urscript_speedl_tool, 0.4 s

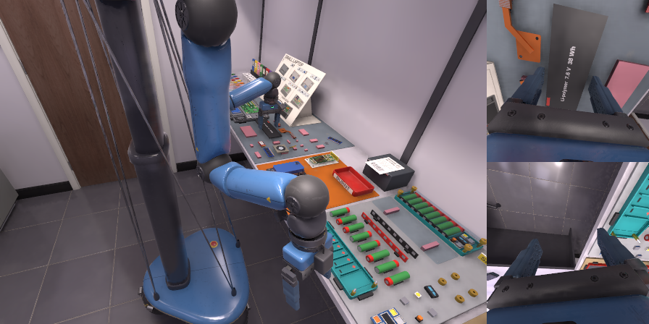R 155 513 269, 16 97 -20, 78 0 63, 94. L 142 572 1107, 0 100 1, -95 0 -32, 76. Base. Camera 602, 2 59 81, 100 -3 0

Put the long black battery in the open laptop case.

speedl(in_tool([0.000, 0.000, 0.000, 0.00, 0.00, 0.00]), a=5) # right
rq_move(0) # right
speedl(in_tool([0.000, -0.001, 0.011, 0.00, 0.00, 0.00]), a=5) # left
rq_move(49) # left
set_base([0.000, 0.000, 0.000])
